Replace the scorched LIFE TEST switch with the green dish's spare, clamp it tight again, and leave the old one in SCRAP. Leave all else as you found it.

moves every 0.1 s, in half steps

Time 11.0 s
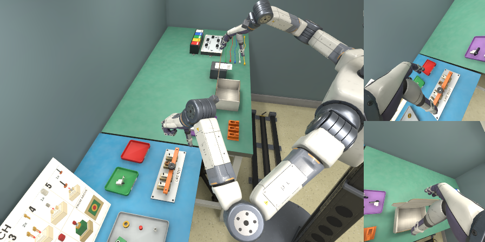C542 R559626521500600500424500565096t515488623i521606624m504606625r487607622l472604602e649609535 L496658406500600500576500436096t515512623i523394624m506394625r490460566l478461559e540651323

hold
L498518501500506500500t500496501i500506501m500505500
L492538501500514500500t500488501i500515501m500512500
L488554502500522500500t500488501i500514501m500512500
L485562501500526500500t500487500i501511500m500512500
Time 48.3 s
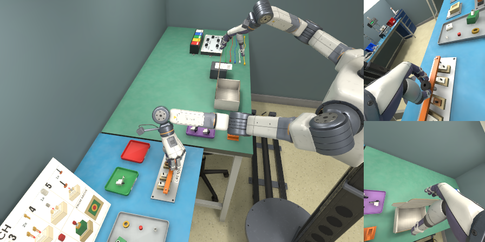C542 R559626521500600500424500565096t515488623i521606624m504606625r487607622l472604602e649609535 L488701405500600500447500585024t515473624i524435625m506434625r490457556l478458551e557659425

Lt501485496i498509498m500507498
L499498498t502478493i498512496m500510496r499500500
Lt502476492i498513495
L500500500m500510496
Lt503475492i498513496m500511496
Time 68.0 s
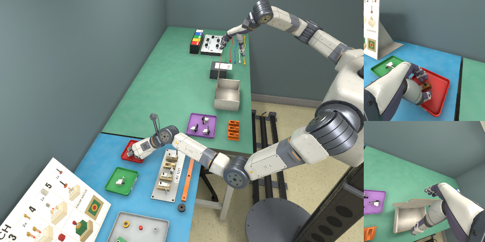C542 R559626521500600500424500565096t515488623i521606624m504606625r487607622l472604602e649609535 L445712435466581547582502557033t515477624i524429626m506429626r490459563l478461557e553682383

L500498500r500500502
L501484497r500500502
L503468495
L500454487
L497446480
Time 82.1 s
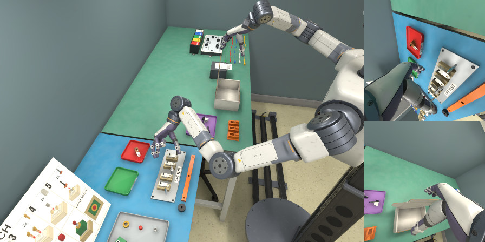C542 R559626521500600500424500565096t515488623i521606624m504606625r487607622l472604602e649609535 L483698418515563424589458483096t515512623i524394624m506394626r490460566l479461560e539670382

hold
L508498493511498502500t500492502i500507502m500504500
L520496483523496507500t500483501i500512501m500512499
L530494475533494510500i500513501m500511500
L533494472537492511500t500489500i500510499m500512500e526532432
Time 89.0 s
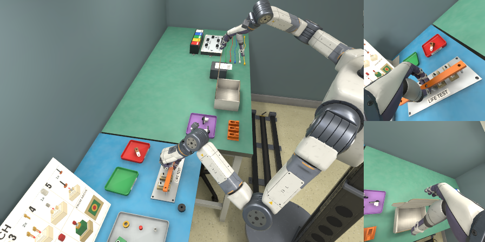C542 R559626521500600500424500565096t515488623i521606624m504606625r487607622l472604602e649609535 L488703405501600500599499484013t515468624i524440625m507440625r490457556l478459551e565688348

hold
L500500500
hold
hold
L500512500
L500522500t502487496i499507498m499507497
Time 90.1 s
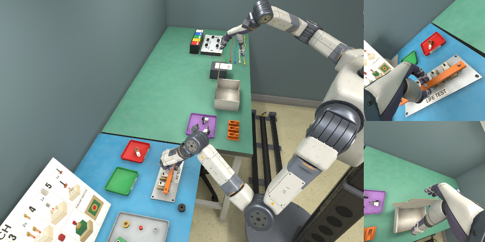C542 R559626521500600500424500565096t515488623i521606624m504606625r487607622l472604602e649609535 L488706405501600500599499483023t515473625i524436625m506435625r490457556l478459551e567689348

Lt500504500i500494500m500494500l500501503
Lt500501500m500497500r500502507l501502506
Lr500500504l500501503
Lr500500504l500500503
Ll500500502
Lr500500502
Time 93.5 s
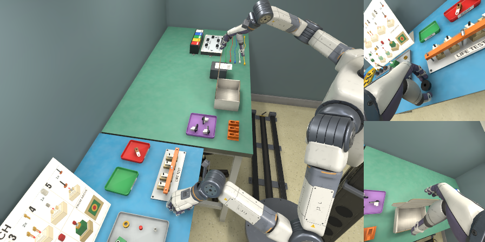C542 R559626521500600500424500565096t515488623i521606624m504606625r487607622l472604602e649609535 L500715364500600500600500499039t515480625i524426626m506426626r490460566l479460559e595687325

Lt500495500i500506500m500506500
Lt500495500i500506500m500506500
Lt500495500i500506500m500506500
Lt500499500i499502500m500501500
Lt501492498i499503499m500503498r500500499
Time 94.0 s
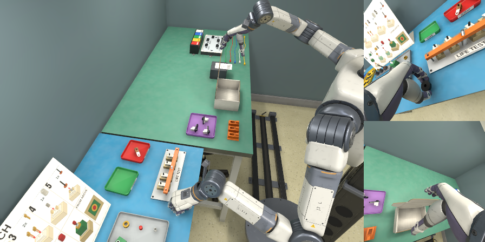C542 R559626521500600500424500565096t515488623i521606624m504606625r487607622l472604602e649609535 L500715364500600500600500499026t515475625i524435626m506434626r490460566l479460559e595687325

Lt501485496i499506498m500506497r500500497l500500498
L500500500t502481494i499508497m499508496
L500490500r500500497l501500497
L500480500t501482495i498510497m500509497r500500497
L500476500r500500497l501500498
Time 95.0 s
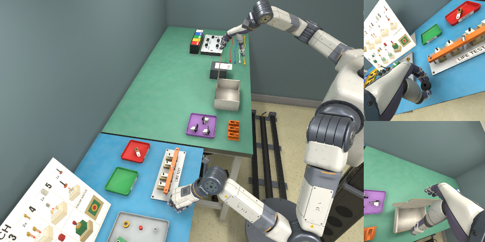C542 R559626521500600500424500565096t515488623i521606624m504606625r487607622l472604602e649609535 L500710364500600500600500499024t515473624i524435626m506434626r490460558l479460553e593687324

Li499507498r499499499l500499499
hold
L500498500500498500500
L499486503500488500500r500499499l500499499
L501470508500478500500
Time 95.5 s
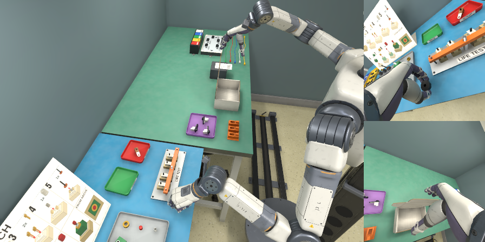C542 R559626521500600500424500565096t515488623i521606624m504606625r487607622l472604602e649609535 L500709364500600500600500503024t515474624i524435626m507434626r490459557l478459552e592687325

L499456517500464500500
L498450526499452498500
L489462544499440498500t501486496r500499499
L482478559499432498500t501484496i499507498m499508497e425518597
L477488569498428501500t501482496i499508498m499509497
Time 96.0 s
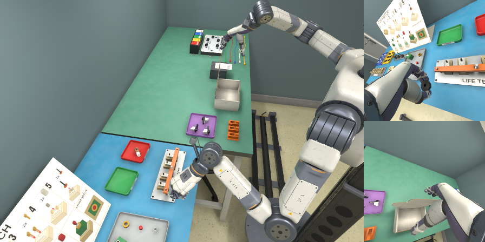C542 R559626520500600500424500565096t515488623i521606624m504606625r487607622l472604602e649609535 L498699373500600501588499547024t515473624i524435626m506434626r490457556l478458551e579692343

L477492569498428501500t502482495i499509497e436506627
L476492567500432500500e465506672
L479494562500438500500e489496692
L483496561499436498500e494476688
L482496559497432499500e488454671
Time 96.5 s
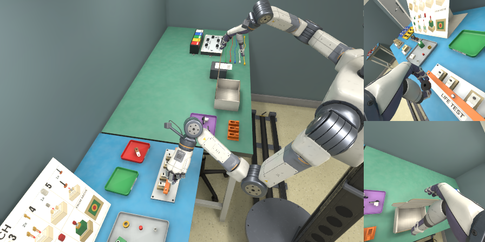C542 R559626521500600500424500565096t515488623i521606624m504606625r487607622l472604602e649609535 L492698390500600501545499589023t515473624i525436625m506434626r490457556l478458551e570691385

L484498552498428501500e484436651
L488504540498428501500e481428625
L491508529500428500500e476424603
L492508526500428500500e469416589
L493506523500430500500e463412572
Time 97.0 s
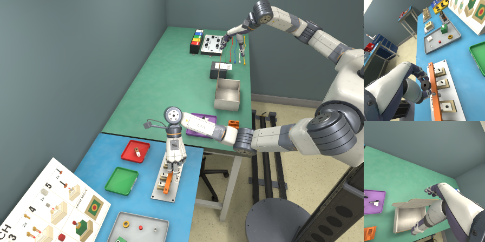C542 R559626521500600500424500565096t515488623i521606624m504606625r487607622l472604602e649609535 L489698400500600501481499598023t515473624i525436625m506434626r490457556l478458551e564672417

L495506523498430501500e458410557
L496506518498442501500e460424537
L497502516500456500500e467442520
L499502509500474500500e480466509
L499500503
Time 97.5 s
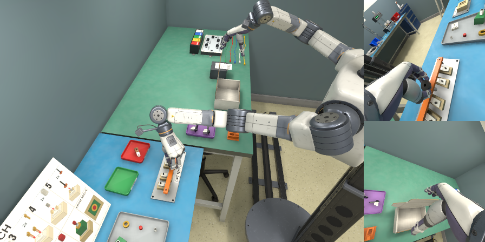C542 R559626521500600500424500565096t515488623i521606624m504606625r487607622l472604602e649609535 L488699405500600500439500579023t515473624i525436625m506434626r490457556l478458551e555655426

hold
hold
hold
L501508497501500497500
L501516497
L502514499
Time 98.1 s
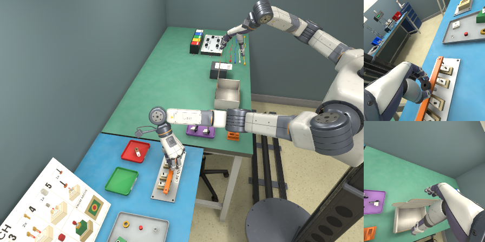C542 R559626521500600500424500565096t515488623i521606624m504606625r487607622l472604602e649609535 L488701405501600500439500579023t515473624i525436625m506434626r490457556l478458551e555655426

hold
hold
Lt500482495i498508498m500510496
hold
hold
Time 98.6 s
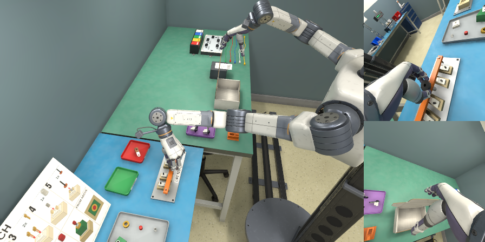C542 R559626521500600500424500565096t515488623i521606624m504606625r487607622l472604602e649609535 L488701405501600500439500579023t515473624i524436625m506434626r490457556l478458551e555655426

L500504500
L500508500500506500500e504512494
L499508498500542500500e528550484
L499504496500580500500e554592465
L499502498500602500500e562614439
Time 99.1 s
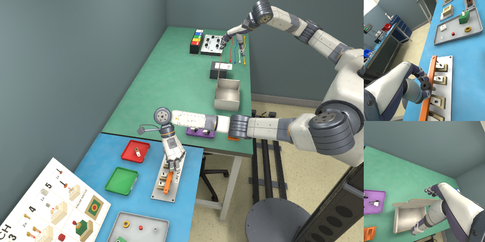C542 R559626521500600500424500565096t515488623i521606624m504606625r487607622l472604602e649609535 L488702405501600500464500593023t514473625i524437625m506435625r490457556l478458551e561665422

L499502498500606500500e551612409
L499502498500606500500e537602380
L500504500500608500500e527586368
L500504500500608500500
L502504499500610500500e536550401
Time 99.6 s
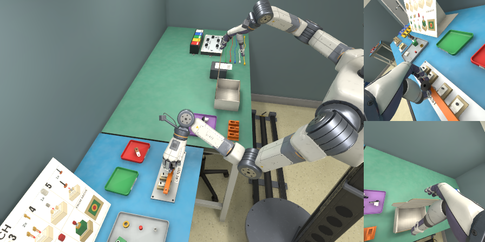C542 R559626521500600500424500565096t515488623i521606624m504606625r487607622l472604602e649609535 L488702405501600499554500584023t515474625i524437625m506435625r490457556l478458551e570688395

L500504500500608500500m500508497e528540395
L499502498501606502500e499524359
L499504498500608500500e485510343
L500504500500608500500
L500504500502606499500
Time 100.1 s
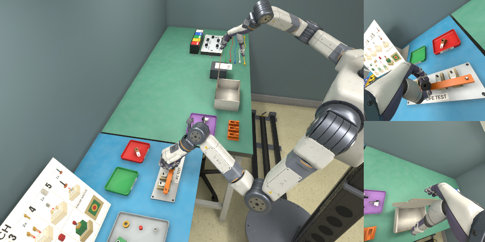C542 R559626521500600500424500565096t515488623i521606624m504606625r487607622l472604602e649609535 L488703406500600498599500513023t515474625i524437625m506435625r490457556l478458551e571693363

L500504500502606499500
L501504497502604499500
L499504498502606499500
L499504498502608499500
L499504498502600499500
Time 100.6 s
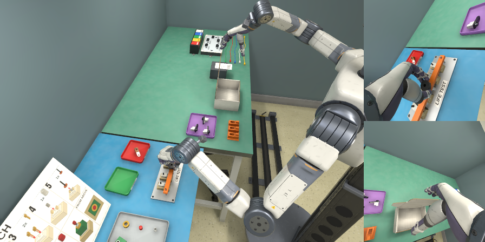C542 R559626521500600500424500565096t515488623i521606624m504606625r487607622l472604602e649609535 L489703406500600499560500420023t515473625i524436625m506435625r490457556l478458551e562684341

L499504498502564499500
hold
L498502501t498482495
hold
L497504499500502500500t499486496i499506498m500506498
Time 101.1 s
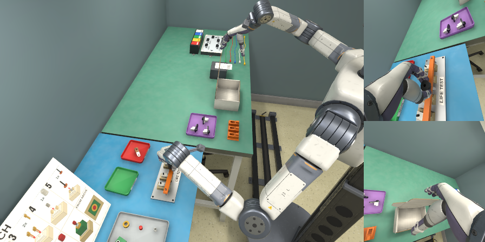C542 R559626521500600500424500565096t515488623i521606624m504606625r487607622l472604602e649609535 L489702406500600500536500407023t515473625i524436625m506435625r490457556l478458551e558680338

L497502499500512500500t500495499i500502499m500502499
L497502499500520500500t500501500i500499500m500499500
L497500499500510500500t500503500i500497500m500497500
L500500500500486500500t500505500i500495500m500495500
L500498500500448500500t499506500i499492500m500494500r500500503l501502503e531526511
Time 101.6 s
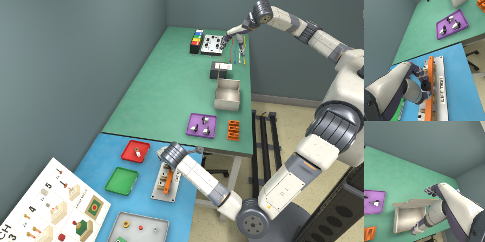C542 R558626521500600500424500565096t515488623i521606624m504606625r487607622l472604602e649609535 L488703405500600500532500405030t515477625i524432625m506431625r490457556l478458551e557680338

L500500500500416500500t500503500i499494500m500497500r500501503l500501503
L501498502500402500500i500498500r500502507l500502505
L501498502500398500500t500499500r500501503l500501503e545542557
L498500501500396500500r500500502
L498500501500396500500m501500500r500500502l501500502
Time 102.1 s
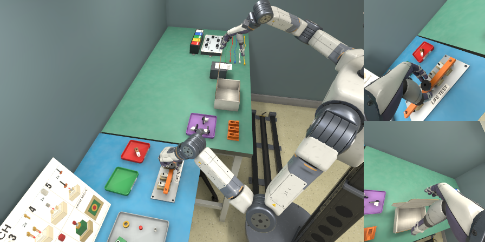C542 R559626521500600500424500565096t515488623i521606624m504606625r487607622l472604602e649609535 L488703405501600500592499462037t515479625i524428625m506428625r490459562l478460556e568690349

L501498502498398501500
L501498502498396501500r500500502
L501498502498396501500r500500502l500500502
L499500503498396501500
L499500503498396501500r500500502
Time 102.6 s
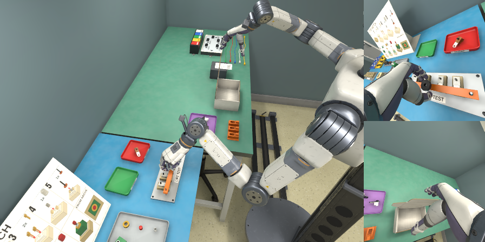C542 R559626521500600500424500565096t515488623i521606624m504606625r487607622l472604602e649609535 L489702405500600501590499543036t515479625i524428625m507428625r490459565l479461559e570693375

L498500501498396501500r500501501
L498498501500396500500e477460611
L497496499500396500500e487444637
L500498500499394498500e488422652
L503500503499396496500e477402639
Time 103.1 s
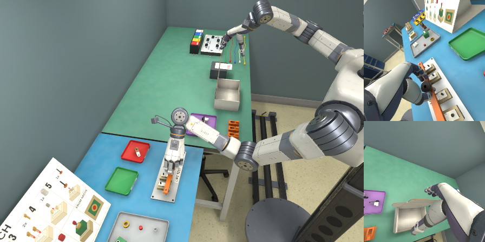C542 R559626520500600500424500565096t515488623i521606624m504606625r487607622l472604602e649609535 L488702405499600501518499598036t515479625i524428625m507428625r490460566l478460559e566681407

L503500503497398499500e461390608
L501500504497404499500t500494500i500505500m500505500e449386579
L501500504499430498500e456412545
L501500504500458500500t500494500i500505500m500505500
L500500500500492500500t500499500i500501500m500501500
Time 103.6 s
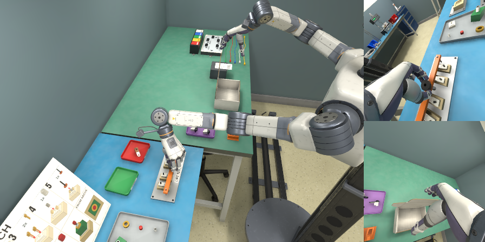C542 R558626521500600500424500565096t515488623i521606624m504606625r487607622l472604602e649609535 L489702406500600500441500581027t515474625i524432625m507432625r490460566l478460559e556658424

L499500498500522500500t502480494i499509498m499508497r500499498l500500499e513520496
L499500498500562500500t504464484i497517494m499516492r500500497l501500497e542564480
L499500498500594500500t505459480i497520492m499519491r500500497e559602450
L499498498500612500500t505459479i497521492r500500497l501499497e560618416
L499498496501616502500t505458479i498522492m499520491r500500497e545610383
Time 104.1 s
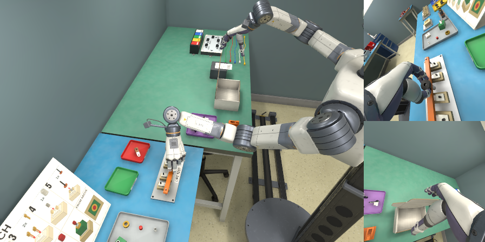C542 R559626521500600500424500565096t515488623i521606624m504606625r487607622l472604602e649609535 L488703406500600500496500600022t515471624i523434625m506435624r490460562l479460556e566676415

L499498498501618502500t505462482i498521493m500518493r500500497l500500498e528594358
L499500498498618501500t505466485i498518494m500515494r500500497l500500498e520574354
L500500500498620501500t504471489i497513496m500512496l500500498
L498500501500616500500t503479493i498509497m500508497r500499497l500499498e513534371
L498500501500616500500t501484495i498507498m500505498l500499498e494516346
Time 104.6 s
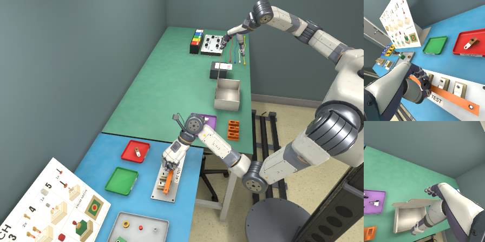C542 R559626521500600500424500565096t515488623i521606624m504606625r487607622l472604602e649609535 L489703405500600500584500554023t515472624i524434625m506435625r490460558l479459553e573693381

L498500501502618499500t501488497i499505499m501504499
L500500500502618499500i499506499r499499499l500499499
L500500500502616499500t501481495i499509498m500507498
L501500502502618499500t501477492i498511496m500509496r499498499
L501500502502616499500t502477492
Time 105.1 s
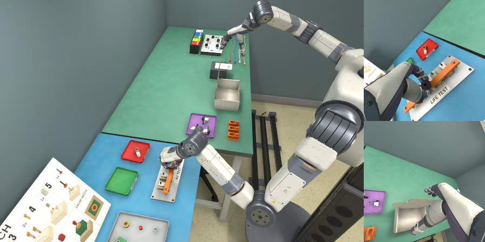C542 R559626521500600500424500565096t515488623i521606624m504606625r487607622l472604602e649609535 L488703405501600499589499454023t515472624i524434625m506435625r490458556l478458551e568690349

L501500502502616499500
L500500500502610499500t502482495i499509498m500507498
L501498502503582501500t500494499i500503500m500503500
L501498502503546501500t499501500i500499500m500499500
L501500502502510499500t499503500i500497500m500497500
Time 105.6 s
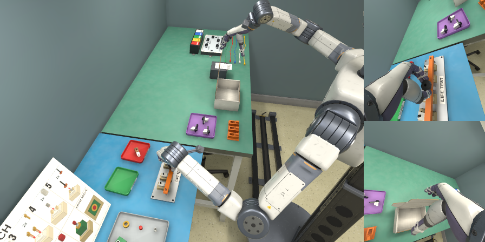C542 R559626521500600500424500565096t515488623i521606624m504606625r487607622l472604602e649609535 L488702405499600499531500405025t515473625i524433625m506434625r490457556l478458551e556679338

L501500502501478497500t499504500i500495500m500495500
L503500501500438500500t500505500i500495500m500494500r500502504l501502503e538532512
L502502499500404500500i500498500m500496500r500501504l500501503
L500500500500388500500t501501500i500499500r500502506l501502505
L498498501500384500500l500501503e546546573
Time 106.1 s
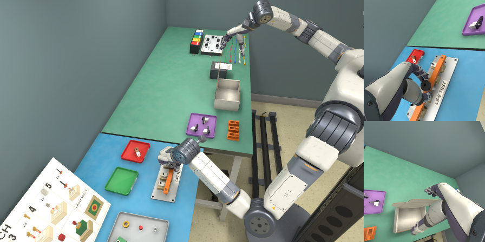C542 R559626521500600500424500565096t515488623i521606624m504606625r487607622l472604602e649609535 L488703405501600500577500436037t515479625i524428625m506428625r490459560l478460555e565687343

L501498502498382501500r500500504l500500503
L501498502498382501500r500500502l500500502
L498498501499384503500r500500502
L498500501498384501500r500500502l501500501
L500500500498386501500l501500501
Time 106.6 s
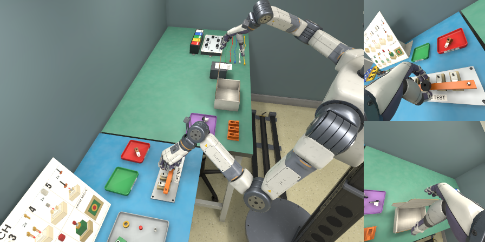C542 R559626521500600500424500565096t515488623i521606624m504606625r487607622l472604602e649609535 L488703405500600501597500525036t515479625i524428625m506428625r490460565l478460558e571693370

L500498500498384501500e477478611
L500498500498382501500l500501501
L497496499498380501500e481448644
L497498499499382498500e491426668
L503500503499384498500e481400663
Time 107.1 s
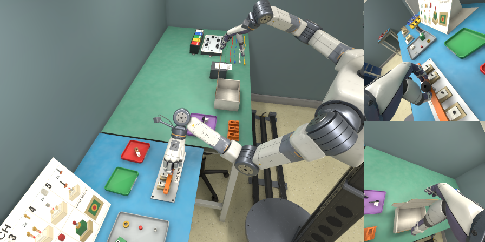C542 R559626520500600500424500565096t515488623i521606624m504606625r487607622l472604602e649609535 L488702405499600502516499599037t515479625i524428625m506428625r490459566l478461560e566683404

L503500503497388499500e463384627
L503500503497394499500t500495500i500504500m500505500e447378592
L502500506499422498500t500494500i500505500e453404554
L502500506499454498500t500495500i500505500m500505500e468442524
L503498501497478499500t500495500i500505500m500505500
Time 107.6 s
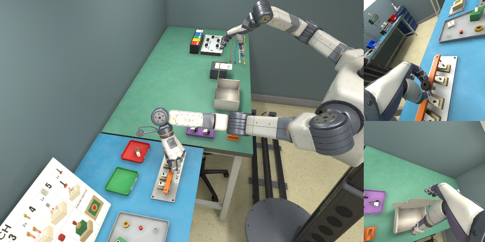C542 R559626521500600500424500565096t515488623i521606624m504606625r487607622l472604602e649609535 L488703406500600501442500581028t515475625i524432625m506432625r490459566l478461560e556658425

Lt502482495i499508498m499508497r500500499l501500499
L500500500t504463484i498517494m499517492r500500497l501500497
Lt506455476i497521491m499520489
Lt504462481i497518493m499517491r500500497l501500497
L501498497500510500500t503465484i497516494m499516492r500500497
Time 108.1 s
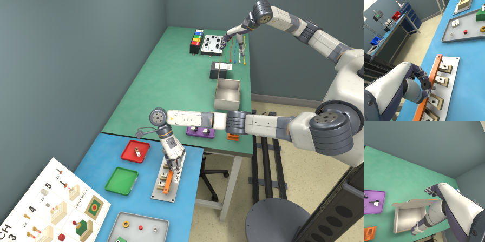C542 R558626521500600500424500565096t515488623i521606624m504606625r487607622l472604602e649609535 L488703406500600500439500579022t516471624i524434625m506434624r490460563l479461557e555657425

L501498497500526500500t503469487i497515495m500515494l501499498e519528494
L501498497501558502500t502471489i498513496m500513495r500500497l500499498e541566478
L501498496501592502500t501474490i499512496m500511495l500500498e560600452
L499498496500610500500t501476492i499510497m500510496r500499497l500500498e560614421
L499498498500616500500t501478492i499509497m501509496l500499498e546612385
